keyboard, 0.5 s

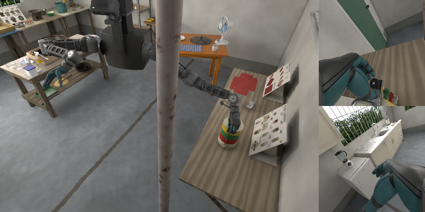R -662 661 943, -4 55 -83, -98 12 13, 96, tips 15 -12 123, 21 106 124, 4 106 125, -13 107 122. L 489 986 863, 1 100 -1, -2 1 100, 33, tips 15 -22 124, 23 -70 125, 6 -70 125, -10 -40 64. Base. Camera 1219, 0 66 75, 100 1 0

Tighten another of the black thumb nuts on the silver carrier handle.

L> a1 f1 w1 q36 j1 x2
